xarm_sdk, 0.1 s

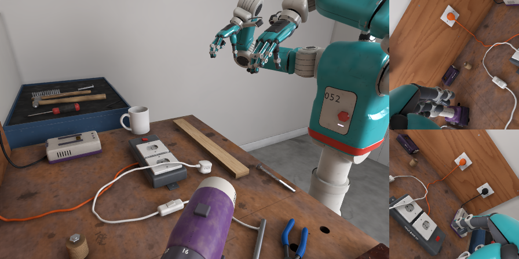R 308 -245 324, 7 5 -100, 99 -7 7, 63, tips 10 -8 81, 16 69 82, 4 70 83, -6 27 44, -14 26 40. L 370 -12 331, 0 0 -100, -100 0 0, 63, tips 10 8 81, 14 -69 82, 3 -70 83, -8 -70 80, -19 -69 68. Camera 742 359 420, -44 -79 -42, -88 48 1
right.set_servo_cartesian([308.0, -244.5, 323.9, 176.1, -3.2, 85.9])
right.set_gripper_position(850)
right.move_thumb(9.9, -7.8, 81.3)
right.move_index(15.9, 69.4, 82.1)
right.move_middle(4.3, 69.8, 82.7)
right.move_ring(-6.3, 26.8, 43.7)
right.move_little(-14.4, 25.9, 39.6)
left.set_servo_cartesian([369.9, -12.2, 331.4, 179.9, 0.1, -90.0])
left.set_gripper_position(850)
left.move_thumb(10.0, 7.6, 81.3)
left.move_index(13.9, -69.4, 82.1)
left.move_middle(2.6, -69.7, 82.7)
left.move_ring(-8.3, -70.2, 80.2)
left.move_little(-18.6, -68.7, 67.6)

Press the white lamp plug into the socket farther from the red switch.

right.set_servo_cartesian([323.2, -226.3, 302.7, 167.8, -11.3, 79.5])
right.move_thumb(9.8, -7.6, 81.3)
right.move_index(15.4, 69.4, 82.1)
right.move_middle(3.6, 69.8, 82.7)
right.move_ring(-6.8, 26.5, 44.1)
right.move_little(-14.3, 25.9, 39.5)
left.set_servo_cartesian([368.8, -6.9, 331.1, 180.0, 0.1, -90.0])
